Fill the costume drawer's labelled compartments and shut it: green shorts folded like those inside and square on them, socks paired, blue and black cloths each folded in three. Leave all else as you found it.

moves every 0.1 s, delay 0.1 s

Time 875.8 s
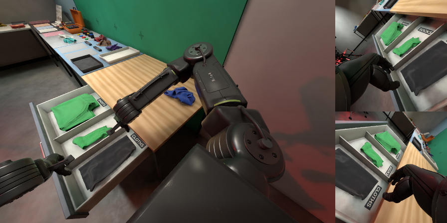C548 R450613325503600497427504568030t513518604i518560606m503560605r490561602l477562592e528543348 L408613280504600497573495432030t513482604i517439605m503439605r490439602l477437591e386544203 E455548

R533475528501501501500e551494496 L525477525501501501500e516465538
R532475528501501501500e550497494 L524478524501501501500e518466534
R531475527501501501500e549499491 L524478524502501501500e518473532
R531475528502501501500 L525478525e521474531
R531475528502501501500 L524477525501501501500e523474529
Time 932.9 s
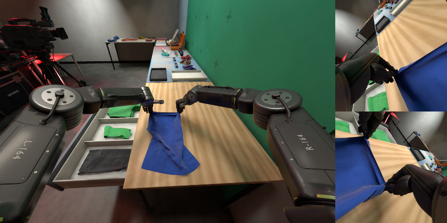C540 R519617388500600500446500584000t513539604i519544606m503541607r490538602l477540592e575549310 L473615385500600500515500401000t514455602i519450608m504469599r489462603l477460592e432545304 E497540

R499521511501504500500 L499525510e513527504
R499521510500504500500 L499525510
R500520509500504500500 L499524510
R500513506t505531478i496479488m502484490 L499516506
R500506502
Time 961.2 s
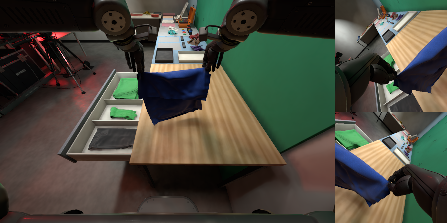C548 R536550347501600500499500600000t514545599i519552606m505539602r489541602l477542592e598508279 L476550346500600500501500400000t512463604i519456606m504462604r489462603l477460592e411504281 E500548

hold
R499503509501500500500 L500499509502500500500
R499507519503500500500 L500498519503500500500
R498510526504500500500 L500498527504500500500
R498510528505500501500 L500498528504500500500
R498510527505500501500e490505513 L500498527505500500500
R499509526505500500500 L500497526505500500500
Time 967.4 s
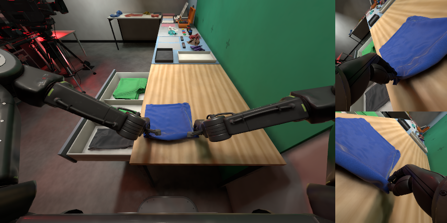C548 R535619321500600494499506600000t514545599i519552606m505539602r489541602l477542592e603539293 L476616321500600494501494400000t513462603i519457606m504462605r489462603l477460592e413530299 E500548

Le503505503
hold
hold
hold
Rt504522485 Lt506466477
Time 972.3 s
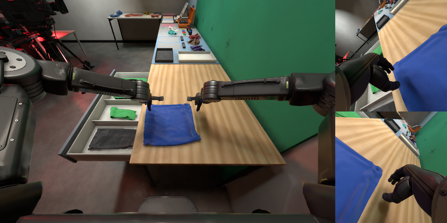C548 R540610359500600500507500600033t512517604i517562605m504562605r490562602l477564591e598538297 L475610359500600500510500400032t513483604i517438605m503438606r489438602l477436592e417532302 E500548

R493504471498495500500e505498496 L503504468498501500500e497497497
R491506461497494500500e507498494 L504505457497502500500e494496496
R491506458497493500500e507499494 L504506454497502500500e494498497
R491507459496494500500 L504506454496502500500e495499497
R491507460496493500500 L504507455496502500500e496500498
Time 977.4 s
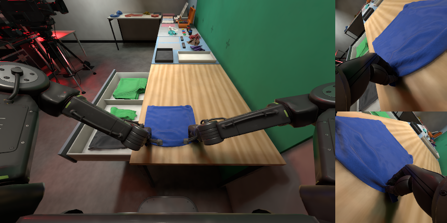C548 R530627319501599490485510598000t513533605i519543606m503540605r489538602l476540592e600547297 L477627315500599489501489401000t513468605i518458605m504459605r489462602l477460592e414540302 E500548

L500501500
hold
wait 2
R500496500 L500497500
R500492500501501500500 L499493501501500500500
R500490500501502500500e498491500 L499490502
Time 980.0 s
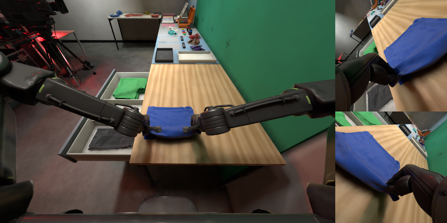C548 R530610321500600495495505600000t513534605i518544606m504540605r489538602l476540592e601536294 L477610320500600495501495400000t513468605i518458605m505459605r489462602l477460592e410528297 E500548

R500473506502501500500e501484494 L497473506502500500500
R499472506502501500500e500483494 L497472506
R499472506502501500500 L497472507502500500500
R499472507502502500500 L498472508e495484488
R500472507e498480493 L498473508502500500500e496485488
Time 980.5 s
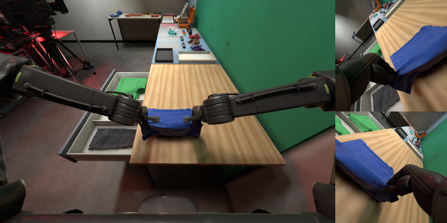C548 R530598324500600497497503600000t513534605i518544606m504540605r489538602l476540592e602530291 L475598323500600497501497400000t513468605i518458605m505459605r489462602l477460592e408522292 E500548

R500472506502501500500e496475491 L498472507e496486488
R500472506502501500500e497477491 L497472506502500500500e495488489
R499472506e498483492 L497471507502500500500e495489489
R499470506501501500500e499486492 L497470506e495489489
R499468505e497481490 L498468505e496489488
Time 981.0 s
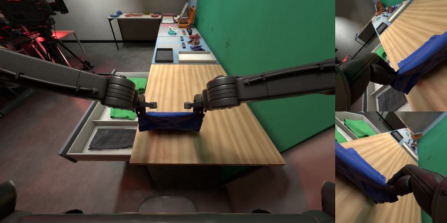C548 R530586328500600500499500600000t513534605i518544606m504540605r489538602l476540592e601521287 L474586327500600500501500400000t513468605i518458605m505459605r489462602l477460592e405516287 E500548

R499466504e496476487 L498466504e496489488
R499465503e496479487 L498466504e497489488
R499465504e497484489 L498466504
R499465504e497487491 L498466504
R499466504e494482488 L499465504
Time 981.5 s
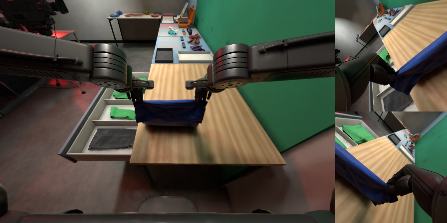C548 R529572330500600500499500600000t513534605i518544606m504540605r489538602l476540592e600512282 L474572330500600500501500400000t513468605i518458605m505459605r489462602l477460592e404511281 E500548

R499466504e493481488 L498465504e502486488
R499465504e494484489 L498465504e505483486
R499465504e495488493 L498465504e505484488
R499466504e494488493 L499466504e504489491
R499468504e491484490 L499468504e503492494
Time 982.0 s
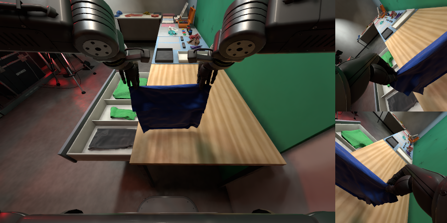C548 R529555333500600500499500600000t513534605i518544606m504540605r489538602l476540592e598505277 L473555332500600500501500400000t513468605i518458605m505458605r489462602l477460592e404504275 E500548

R499478502e493487491 L499478502
R499488500 L499489500
hold
hold
hold
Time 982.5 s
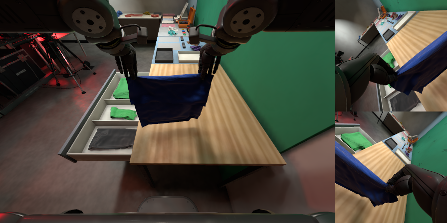C548 R528548334500600500499500600000t513534605i518544606m504540605r489538602l476540592e596501274 L473548333500600500501500400000t513468605i518458605m505459605r489462602l477460592e405502273 E500548

hold
hold
hold
hold
hold
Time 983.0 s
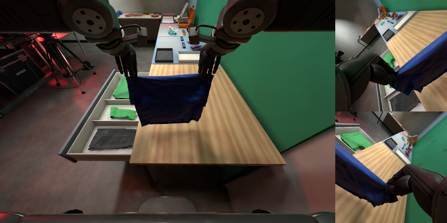C548 R528548334500600500499500600000t513534605i518544606m504540605r489538602l476540592e596501274 L473548333500600500501500400000t513468605i518458605m505459605r489462602l477460592e405502273 E500548

hold
hold
hold
hold
hold
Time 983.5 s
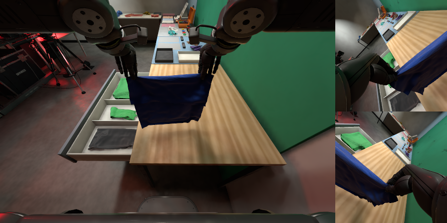C548 R528548334500600500499500600000t513534605i518544606m504540605r489538602l476540592e596501274 L473548333500600500501500400000t513468605i518458605m505459605r489462602l477460592e405502273 E500548

hold
hold
hold
hold
hold
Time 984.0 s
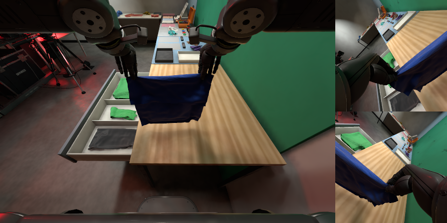C548 R528548334500600500499500600000t513534605i518544606m504540605r489538602l476540592e596501274 L473548333500600500501500400000t513468605i518458605m505459605r489462602l477460592e405502273 E500548

hold
hold
hold
hold
hold
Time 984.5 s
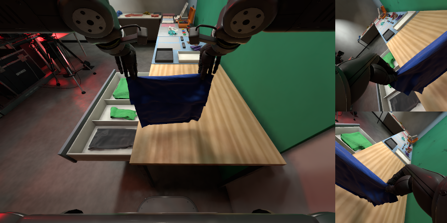C548 R528548334500600500499500600000t513534605i518544606m504540605r489538602l476540592e596501274 L473548333500600500501500400000t513468605i518458605m505459605r489462602l477460592e405502273 E500548

hold
hold
B500506500
B500515500
B500526500
B500536500
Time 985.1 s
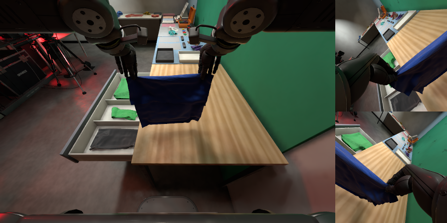C548 R528548334500600500499500600000t513534605i518544606m504540605r489538602l476540592e596501274 L472548333500600500501500400000t513468605i518458605m505459605r489462602l477460592e405502273 E500548

B500545500
B499552500
B499557500
B500562500
B500564500
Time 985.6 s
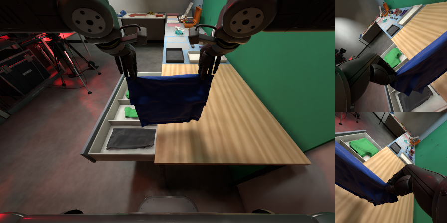C548 R528548334500600500499500600000t513534605i518544606m504540605r489538602l476540592e599501274 L472548333500600500501500400000t513468605i518458605m505459605r489462602l477460592e408502273 E500548

B499565500
B499564500
B500561500
B500556500
B499549500
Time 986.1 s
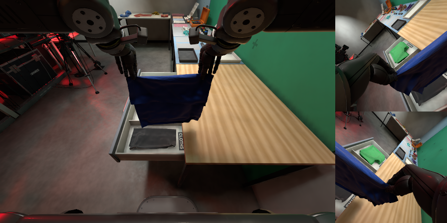C548 R528548334500600500499500600000t513534605i518544606m504540605r489538602l476540592e597501274 L473548333500600500501500400000t513468605i518458605m505459605r489462602l477460592e406502274 E500548

B499541500
B500532501
B500523500
B500512500
R503500499
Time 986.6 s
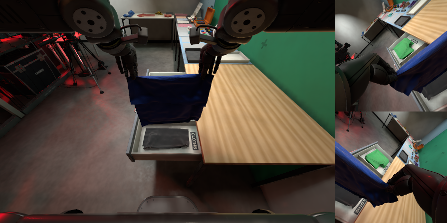C548 R529548334500600500499500600000t513534605i518544606m504540605r489538602l476540592e598501274 L473548333500600500501500400000t513468605i518458605m505459605r489462602l477460592e407502273 E500548

hold
hold
hold
hold
hold
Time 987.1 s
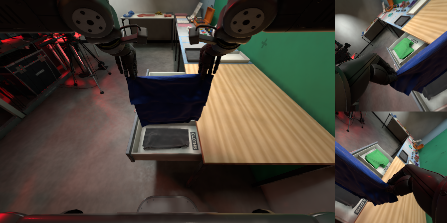C548 R528548334500600500499500600000t513534605i518544606m504540605r489538602l476540592e596501274 L472548333500600500501500400000t513468605i518458605m505459605r489462602l477460592e405502273 E500548

hold
hold
hold
hold
hold
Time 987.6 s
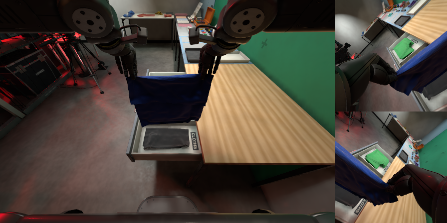C548 R528548334500600500499500600000t513534605i518544606m504540605r489538602l476540592e596501274 L473548333500600500501500400000t513468605i518458605m505459605r489462602l477460592e405502273 E500548

hold
R499509497 L499509497
R499519496 L499519496
R498526495 L498526495
R498527495 L498527495
R498526495 L498526494
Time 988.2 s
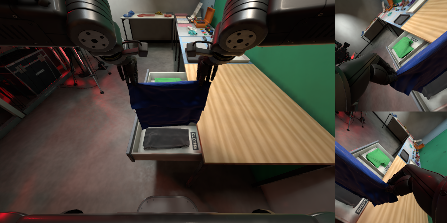C548 R528555333500600500499500600000t513534605i518544606m504540605r489538602l476540592e596502275 L472555332500600500501500400000t513468605i518458605m505459605r489462602l477460592e404504274 E500548

R498526494e499504506 L498526494e498506504
R498527494e498504507 L497526494e498505504
R498527494e497504508 L498526494
R499528495e498506510 L498528495
R500530495e498508511 L499530495
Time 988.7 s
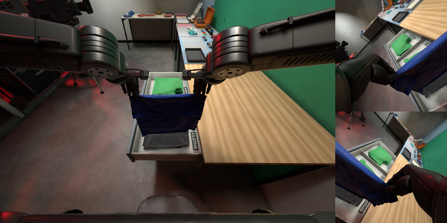C548 R527567331500600500499500600000t513534605i518544606m504540605r489538602l476540592e596504278 L471567330500600500501500400000t513468605i518458605m505459605r489462602l477460592e403507276 E500548

R500531495e498509512 L500531496
R500531495e497510512 L500531495
R500531495e497511513 L500531495
R500530496e497511513 L500531495
R500528497e496511513 L500528497
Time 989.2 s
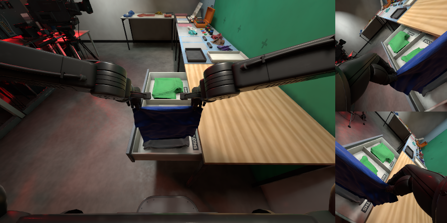C548 R527582329500600500499500600000t513534605i518544606m504540605r489538602l476540592e594508283 L471582328500600500501500400000t513468605i518458605m505459605r489462602l477460592e403511281 E500548

R500525498 L500525498
R500523498e500517514 L500523498
R501521497e504522514 L500521498
R501514498e504518510 L500514498
hold
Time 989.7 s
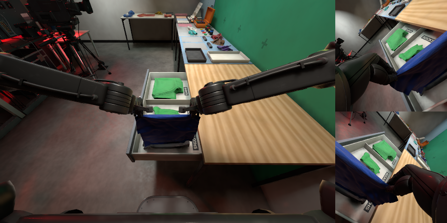C548 R527593328500600500499500600000t513534605i518544606m504540605r489538602l476540592e594515289 L471593328500600500501500400000t513468605i518458605m505459605r489462602l477460592e405516286 E500548

R500501499
hold
hold
hold
hold
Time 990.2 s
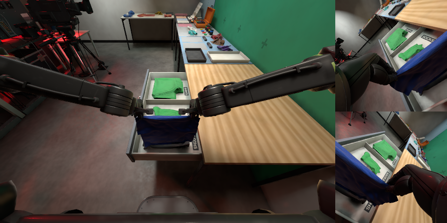C548 R527594328500600500499500600000t513534605i518544606m504540605r489538602l476540592e594517291 L471594328500600500501500400000t513468605i518458605m505459605r489462602l477460592e405517287 E500548

hold
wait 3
R500505500 L500503500
R500510500 L500507501
R500513501 L500510501
R500514502 L500511502
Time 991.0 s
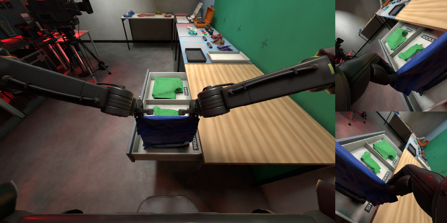C548 R527596329500600500499500600000t513534605i518544606m504540605r489538602l476540592e594518291 L471595328500600500501500400000t513468605i518458605m505459605r489462602l477460592e405517288 E500548

R500514506 L500512506e500513508
R500515509 L500514510e498520510
R501516512e499516509 L499515512e499520510
R501516513e502521509 L499516513
R501515514e501521508 L500515513
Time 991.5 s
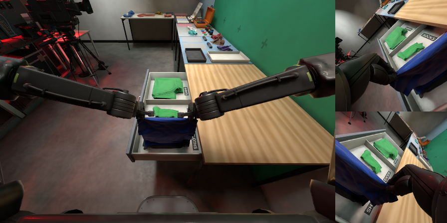C548 R527602331500600500499500600000t513534605i518544606m504540605r489538602l476540592e593523295 L471600331500600500501500400000t513468605i518458605m505459605r489462602l477460592e405524291 E500548

R500514514e498516508 L500514514e502517508
R500514514e496512507 L500514514e499521508
R500514514 L499514514e501520508
R500514514e498516507 L499514515
R500514514e502520506 L500514515
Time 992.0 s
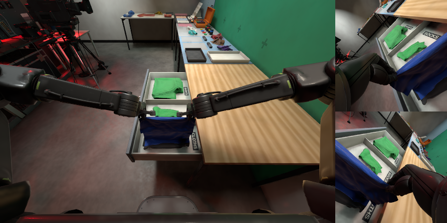C548 R527609339500600500499500600000t513534605i518544606m504540605r489538602l476540592e592530298 L471608338500600500501500400000t513468605i518458605m505459605r489462602l477460592e405531294 E500548

R501514514e500520506 L500514514
R501514514 L500514514
R500513514 L500513513
R499512513 L500513512
R500512512 L500512512
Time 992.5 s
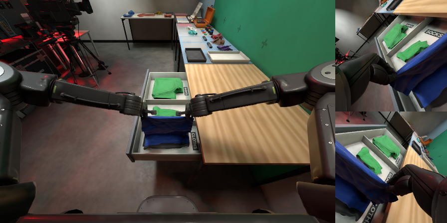C548 R527616346500600500499500600000t513534605i518544606m504540605r489538602l476540592e591537301 L471615345500600500501500400000t513468605i518458605m505459605r489462602l477460592e408536297 E500548

R500512511 L500512512
R501512512 L500512512
R500512512 L500512511
R500512512 L500512512e505512505
R500512511 L499512512e502518504
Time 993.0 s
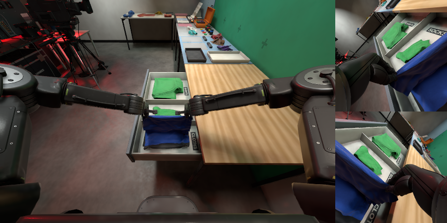C548 R527622351500600500499500600000t513534605i518544606m504540605r489538602l476540592e589541303 L471621351500600500501500400000t513468605i518458605m505459605r489462602l477460592e410540300 E500548

R501512512 L499512512e503517504
R500511511 L499511511e504515504
R500507507 L500507507
hold
hold
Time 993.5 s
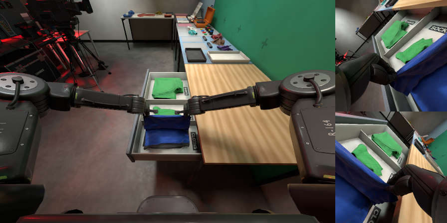C548 R526628357500600500499500600000t513534605i518544606m504540605r489538602l476540592e586545305 L471626356500600500501500400000t513468605i518458605m505459605r489462602l477460592e411546301 E500548

hold
hold
hold
hold
hold
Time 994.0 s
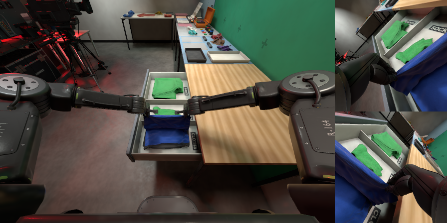C548 R526628357500600500499500600000t513534605i518544606m504540605r489538602l476540592e586545305 L471626356500600500501500400000t513468605i518458605m505459605r489462602l477460592e411546301 E500548

hold
hold
hold
hold
hold
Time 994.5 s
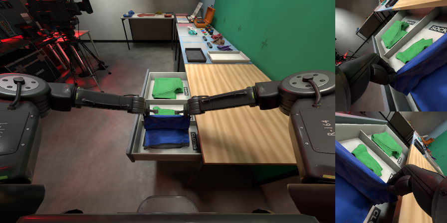C548 R526628357500600500499500600000t513534605i518544606m504540605r489538602l476540592e586545305 L471626356500600500501500400000t513468605i518458605m505459605r489462602l477460592e411546301 E500548

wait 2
R500502504506499500500 L500503504507502500500
R501504508513497501500 L500506508513504500500
R501505511517496501500 L499508511517505499500
R500505511519496501500e502518500 L499509511518505499500
R500505511519497501500 L499509511519505499500
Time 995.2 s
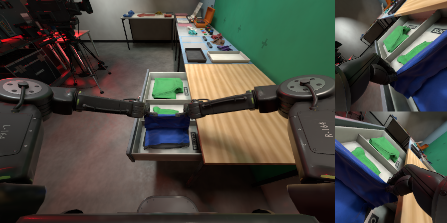C548 R527629360499599512496488599000t513534605i518544606m504540605r489538602l476540592e587549305 L471628360500599512497512401000t513468605i518458605m505458605r489462602l477460592e410550301 E500548

R500506510518497501500 L500509510518505499500
R500508504512498500500 L500510504513504499500
R500509498506499500500e503518498 L500510498e500511499
R500506496 L500507495
hold
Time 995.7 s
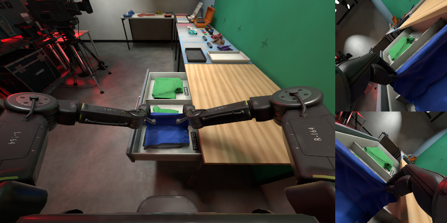C548 R526632364498594534493466594000t513534605i518544606m504540605r489538602l476540592e588557304 L471632364503594534491534406000t513467605i518458605m505458605r489462602l477460592e408559300 E500548

R501500498
hold
hold
hold
hold
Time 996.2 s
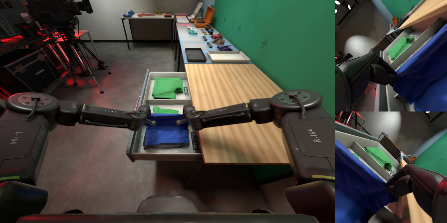C548 R526633364497594534493466594000t513534605i518544606m504540605r489538602l476540592e589558304 L471633363503594534491534407000t513467605i518458605m505458605r489462602l477460592e409559300 E500548

R500500495499500500500 L500500495499500500500
R500502491498500500500 L500501491497500500500
R500502487497500500500 L500502488496500501500
R500503486496500500500 L500502487496500501500
R500502487496500500500 L500502487497500501500
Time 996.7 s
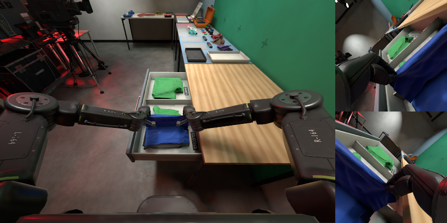C548 R526633361497595532493468594000t513534605i518544606m504540605r489538602l476540592e590558303 L471634360503595532491532406000t513467605i518458605m505458605r489462602l477460592e408559300 E500548

R500503487496500500500 L500502486497500500500
R500503487496500499500 L499503486496500500500
R500505486495500499500e499496501 L500505485495500500500
R500505485495499499500 L500506486494500501500
R500506485494500500500 L500506486494500501500
